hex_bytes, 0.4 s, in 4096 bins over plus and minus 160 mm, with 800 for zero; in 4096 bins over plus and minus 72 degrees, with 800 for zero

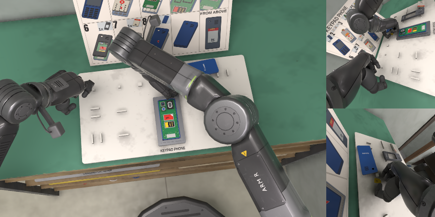R 18 884 352, 5 100 7, 88 -1 -48, 10, tips 17 29 106, 18 65 108, 6 43 74, -10 40 66, -21 39 59. L -225 807 274, 0 100 -1, -67 -1 -74, 13, tips 18 -27 107, 17 -67 108, 7 -43 74, -10 -40 66, -21 -39 59. Base. Camera 892, 0 95 30, 100 1 0

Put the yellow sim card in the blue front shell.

7F37FE832800800800E42800800800800800800800800800800800800800800800800800800800800800DC5800800800800800800800800800800800800800800800800800800
